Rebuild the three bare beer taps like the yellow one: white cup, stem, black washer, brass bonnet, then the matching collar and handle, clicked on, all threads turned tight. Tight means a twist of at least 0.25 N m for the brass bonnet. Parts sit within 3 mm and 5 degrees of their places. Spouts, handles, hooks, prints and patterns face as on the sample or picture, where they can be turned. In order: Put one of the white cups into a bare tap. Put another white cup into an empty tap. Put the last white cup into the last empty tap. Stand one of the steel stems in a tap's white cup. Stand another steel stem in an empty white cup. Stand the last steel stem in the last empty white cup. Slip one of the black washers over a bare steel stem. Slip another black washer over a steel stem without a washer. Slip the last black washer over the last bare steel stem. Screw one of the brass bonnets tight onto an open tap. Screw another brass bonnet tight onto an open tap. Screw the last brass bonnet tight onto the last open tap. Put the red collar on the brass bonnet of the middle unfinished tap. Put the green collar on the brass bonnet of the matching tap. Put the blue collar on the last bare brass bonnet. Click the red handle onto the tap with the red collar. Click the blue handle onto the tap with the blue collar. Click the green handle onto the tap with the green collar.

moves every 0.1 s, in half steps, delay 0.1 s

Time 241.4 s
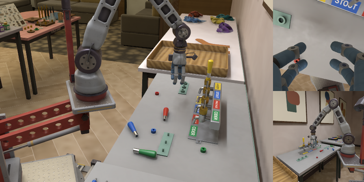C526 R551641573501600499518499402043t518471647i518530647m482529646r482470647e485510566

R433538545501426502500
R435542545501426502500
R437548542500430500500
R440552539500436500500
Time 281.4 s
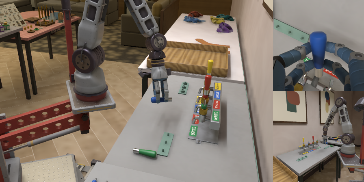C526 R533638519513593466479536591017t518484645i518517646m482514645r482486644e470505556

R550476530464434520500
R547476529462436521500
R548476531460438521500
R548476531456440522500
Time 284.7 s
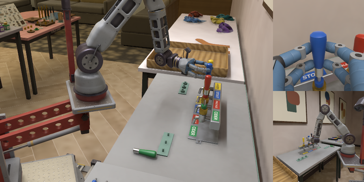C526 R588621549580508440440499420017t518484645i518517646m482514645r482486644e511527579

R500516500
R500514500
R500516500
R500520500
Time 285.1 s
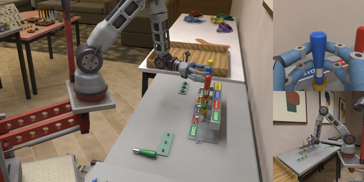C526 R588624549580507440440499420017t518484645i518517646m482514645r482486644e514529580

R498522501
hold
hold
R500512500
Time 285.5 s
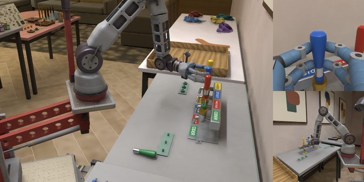C526 R588624549580506440440499420017t518484645i518517646m482514645r482486644e514529580

R499504498
R498498499
R498494501
hold
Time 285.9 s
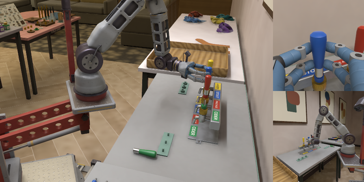C526 R588624549580508440440499420017t518484645i518517646m482514645r482486644e512528580

hold
Rt500524488i500464480m500468482r500532482
Rt500508496i500486495m500488495r500512495
Rt500499500i500500501m500500501r500500501
Ri500501500m500501500r500499500
hold
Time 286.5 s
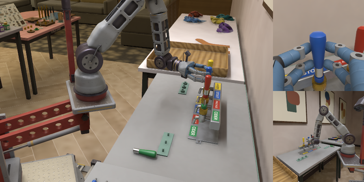C526 R588624549580508440440499420021t518481645i518518647m482516645r482484645e512528580

Rt500500499i500500499m500500499r500500499
Rt500498499i500502499m500502499r500498499
Rt500493500i500507499m500508500r500492500
Rt501487501i500512500m500514501r500485501
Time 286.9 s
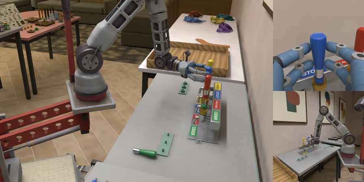C526 R588623549580507440440499420026t518479645i518521646m482519645r482482645e512528580

Rt500490502i500510501r500487502
Rm500508501r500492501
Rm500503501r500497501
R496500501
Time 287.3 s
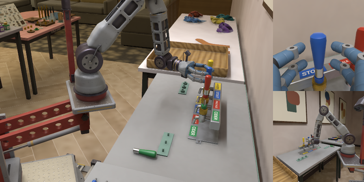C526 R588623549580507440440499420046t518469647i518531647m482531646r482470646e512528580

R472500505499496504500
R446502506499496511500
R420510489504502514500
R408518467511512511500
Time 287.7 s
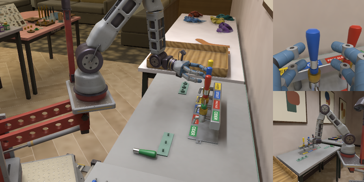C526 R579624550580511441441496419046t518469647i518531647m482531647r482469647e509525580

R417520454531528498500
R436522449548542485500
R453518451553550475500
R463516456554552469500
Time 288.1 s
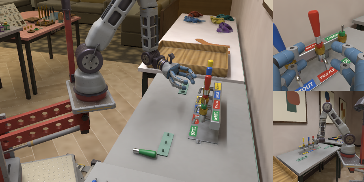C526 R561629538563527427423523441046t518469647i518531647m482531647r482469647e502520578

R469514461551552465500
R471512462546552465500
R474510464544554463500
R474512464542556464500
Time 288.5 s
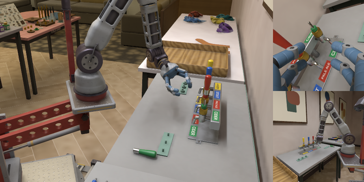C526 R554632529542541419420559489046t518469647i518531647m482531647r482469647e498517573

R474512464539556462500
R474510464537556461500
R475510463533558460500
R476510465531560461500
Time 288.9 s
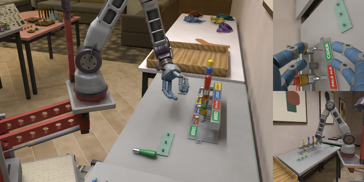C526 R548635522523553419442575533046t518469647i518531647m482531647r482469647e496515569

R478510465529560461500
R475510463526560460500
R475510463524562460500
R476510465522564461500
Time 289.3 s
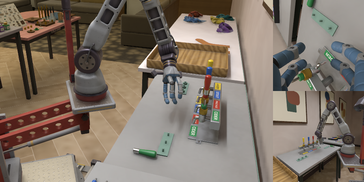C526 R542638513503568426497574567046t518469647i518531647m482531647r482469647e493513561

R478510465521564461500
R478510465519564462500
R477508463517566462500
R475510463515568465500
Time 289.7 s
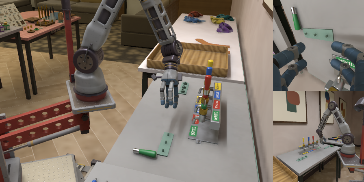C526 R537640506490579439551557565046t518469647i518531647m482531647r482469647e491512554

R476510465513568465500
R478510465511568466500
R475510463510570468500
R475510463510570468500
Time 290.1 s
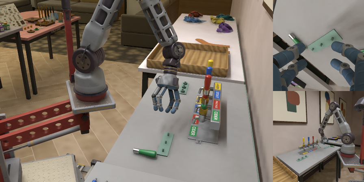C526 R531643498483587454589533531046t518469647i518531647m482531647r482469647e488512546

R478510465508570469500
R475510463507572471500
R475510463507572473500
R475510463507572473500
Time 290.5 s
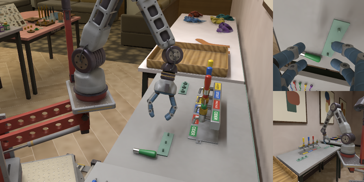C526 R526645491482593469597511479046t518469647i518531647m482531647r482469647e485513539

R475510463505572474500
R475510463504574476500
R477510463504574478500
R477510463504574478500
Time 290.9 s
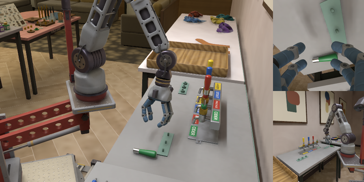C526 R521648483486597482571497430046t518469647i518531647m482531647r482469647e483513532

R477510463505574480500
R475512463505576482500
R475512461505576482500
R476512459505574482500
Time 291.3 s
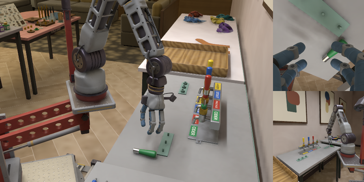C526 R516650476492599491527493404046t518469647i518531647m482531647r482469647e480514526

R474516451506574484500
R473522445507572488500
R481530451506554492500
R490536463505532496500
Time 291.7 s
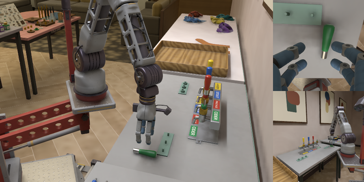C526 R511654466499600498473498404046t518469647i518531647m482531647r482469647e477517517

R499524480504514499500
R500508494
hold
hold
R503518497t500504500i500496500m500496500r500504500
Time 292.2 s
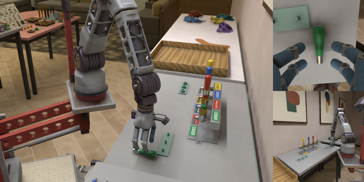C526 R511658462500600501463501407046t518469647i518531647m482531647r482469647e478521511

R507538494498498501500t500507500i500493500m500493500r500507500
R505546496t500510500i500490500m500490500r500510500
R502540499t500511500i500489500m500489500r500511500
R502524499t500511500i500488500m500488500r500512500
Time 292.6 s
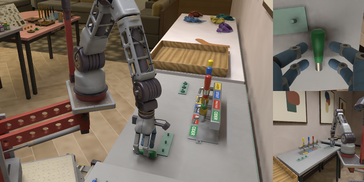C526 R512665461500600500464500407034t518475647i518525647m482525647r482475647e481525507

Rt500509497i500488496m500487496r500512496
Rt501520490i500472486m500472486r500527486
Rt501531482i500457472m500461474r500539474
Rt500532481i500456471m500460473r500540473
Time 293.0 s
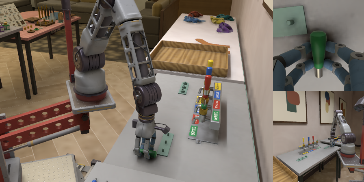C526 R512668461500600500464500407018t518483646i518517646m482515645r482485645e482526505

Ri500456470
Rt500531481
hold
hold
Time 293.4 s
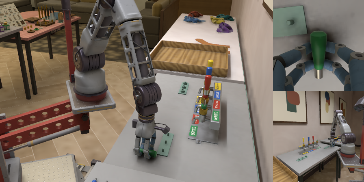C526 R512668461500600500464500407017t518484645i518517645m482514645r482486644e482526505

R500490500
R500480500
R505466505498498499500
R514452515495496495500
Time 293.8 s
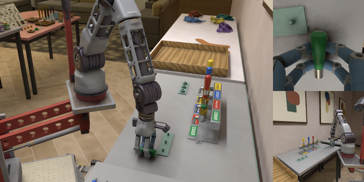C526 R512666461500600500464500407017t519485645i518517645m482514645r482486644e482525506

R533434528494490487500
R548424539499486480500
R556424545508486469500
R558430546517488456500
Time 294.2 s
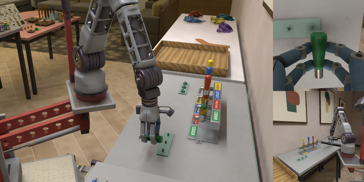C526 R519652467509600497470500404017t519485645i518517645m482514645r482486644e477517517

R558438546521488449500
R560442544520488443500
R562444543518488437500
R562448545517490431500
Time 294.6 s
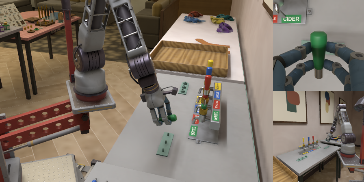C526 R533638478543589512483521404017t519485645i518517645m482514645r482486644e470512523

R564450545511494427500
R564454545502502425500
R566458544494508425500
R568460544483512430500
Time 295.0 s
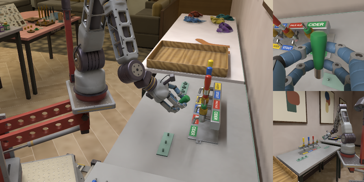C526 R548626488581555520502532405017t519485645i518517645m482514645r482486644e469513521

R569462541472516437500i500455469r500539475
R571464541464518443500
R569474533465516456500
R559486519476508473500
